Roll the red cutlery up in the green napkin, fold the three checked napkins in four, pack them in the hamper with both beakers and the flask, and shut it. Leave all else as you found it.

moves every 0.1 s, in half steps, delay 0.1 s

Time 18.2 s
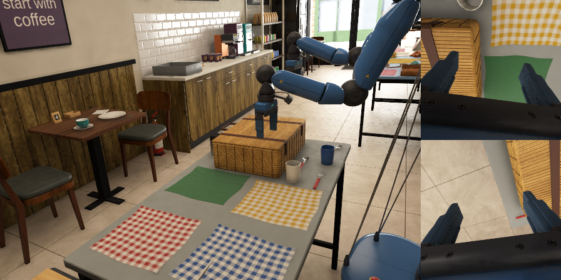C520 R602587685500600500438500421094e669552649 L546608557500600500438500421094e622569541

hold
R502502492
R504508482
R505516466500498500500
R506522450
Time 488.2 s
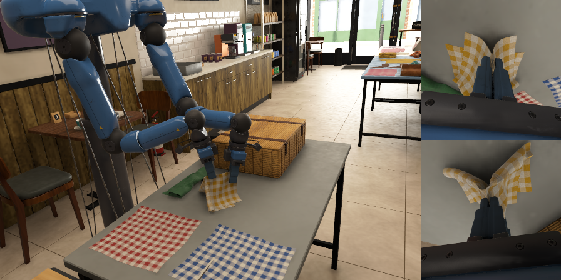C520 R490636526520598500479505598002e401597535 L508644532481598490521495402007e465586596

R511462496489484496500 L507458504489484496500
R518468494489480494500 L513466505489480494500
R522474492489476494500 L519474506489476494500
R526482491491472494500 L521482507491472494500
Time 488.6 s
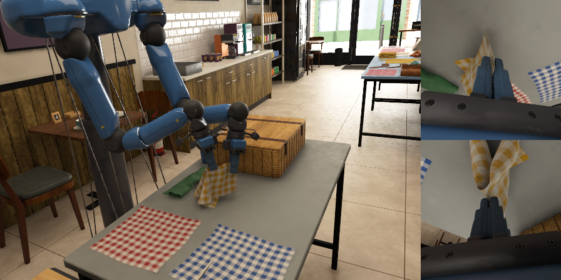C520 R492628526524597494468514594002e403597535 L510636532486597480532485406007e463589600

R528488494493472494500 L523486505493472494500
R530492492493474494500 L523490505493474494500
R531494490493474494500 L523492507493472494500
R530494492493472494500 L523494507493472494500
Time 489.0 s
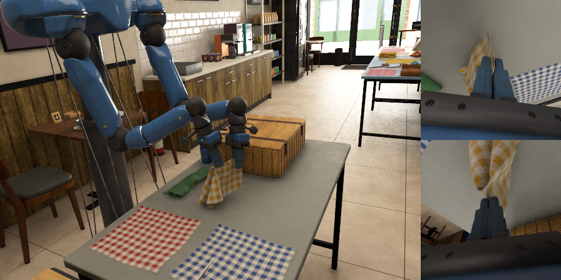C520 R498625524529595493450521584002e406596535 L515632534495596472550478416007e461591604

R532492494493472494500 L521492507493474494500
R532492493495472495500 L521492507493472494500
R532492493495472495500 L522494505493472494500
R532492493493474494500 L522494505495472495500
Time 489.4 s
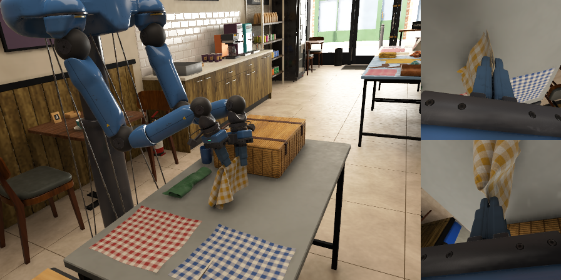C520 R506623522534594496434527570002e411595533 L520631535506594467566471430007e459593607

R530492494493474494500 L520492504495474495500
R526494495495478495500 L516494503495478497500
R519496498497484495500 L511496504495484497500
R511496498498492498500
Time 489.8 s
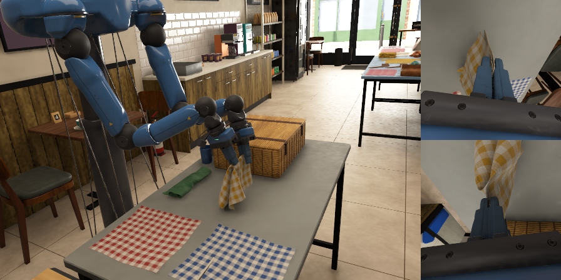C520 R512622521538592498423533555002e415593532 L525630536516592465577466446007e457593609

L502498500
hold
hold
hold
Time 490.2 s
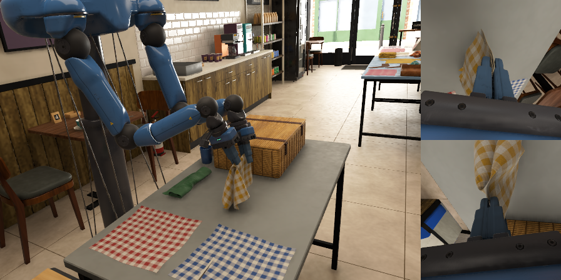C520 R514621521539592499422534552002e415593532 L525629536518592464578465448007e457594609

hold
hold
hold
hold
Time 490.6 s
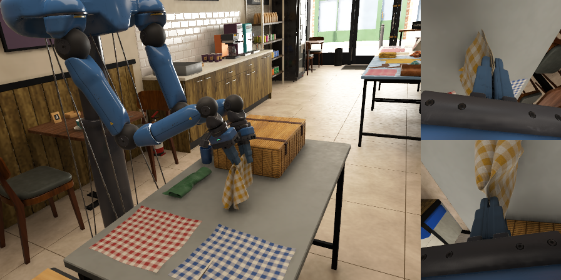C520 R514621520539592499422534552002e415593532 L525629536518592464578465448007e457594609

hold
hold
hold
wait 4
R493506505498500498500 L493506505498498498500
